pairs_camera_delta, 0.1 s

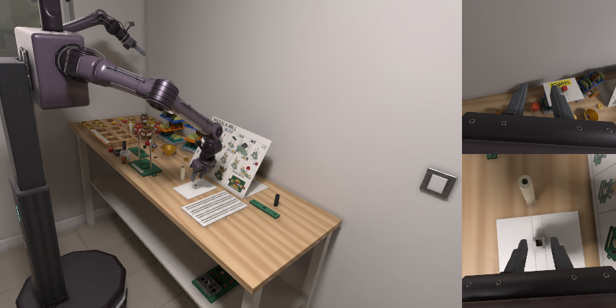R -160 109 1353, -39 67 63, 72 -21 67, 37. L -530 -608 1732, 63 49 60, 44 40 -80, 37. Base. Camera 721, 10 -91 -40

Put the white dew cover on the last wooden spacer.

R: position x=-1 y=+7 z=+3 rotation rx=-0.2 ry=-0.8 rz=-0.7 | L: position x=+0 y=+0 z=+0 rotation rx=-0.1 ry=+0.0 rz=-0.1 | base forward=+0 left=+0 turn_left=+0.0
